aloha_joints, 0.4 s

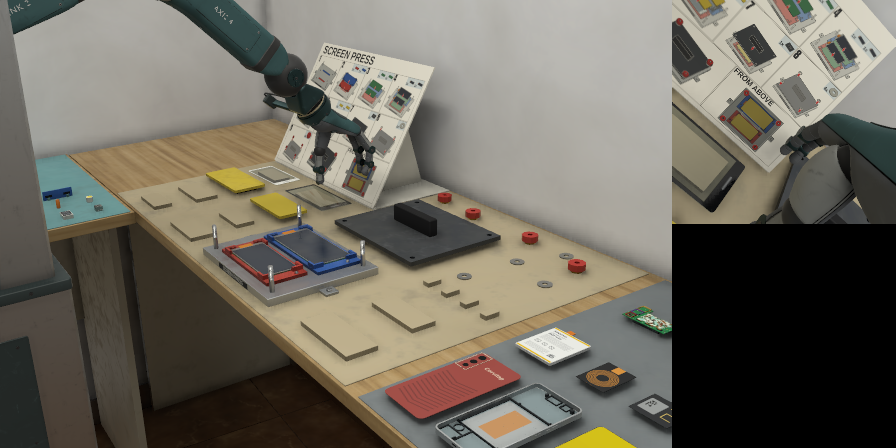R joints 90 59 74 8 0, 75 -710 88, 0 -2 -100, 0 -100 2, 80, tips 15 -1 124, 21 94 126, 4 94 125. Torso joints 689. Base. Camera -1207 79 568, 80 -48 -36, -53 -85 -3
[1.571, 1.033, 1.297, 0.148, -0.002, 0.83, 0.015, -0.001, 0.124, 0.021, 0.094, 0.126, 0.004, 0.094, 0.125, 0.689, 0.000, 0.000, 0.000]

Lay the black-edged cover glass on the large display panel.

[1.573, 1.034, 1.297, 0.149, -0.003, 0.83, 0.015, -0.001, 0.124, 0.021, 0.094, 0.126, 0.004, 0.094, 0.125, 0.689, 0.088, 0.000, 0.000]
